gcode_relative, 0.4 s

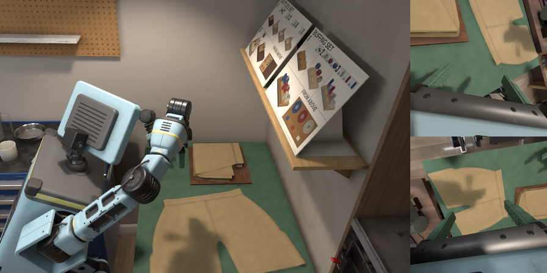R 498 21 400, 0 0 -100, 0 100 0, 110. L 460 374 147, 33 -58 -74, -55 -76 35, 110. Base. Camera 365 -1084 1241, 17 81 -56, 98 -18 4

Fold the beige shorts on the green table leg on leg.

T2 G91 G1 X17.3 Y-80.7 Z-26.7 A-0.2 B-7.0 C-15.7 S110.0
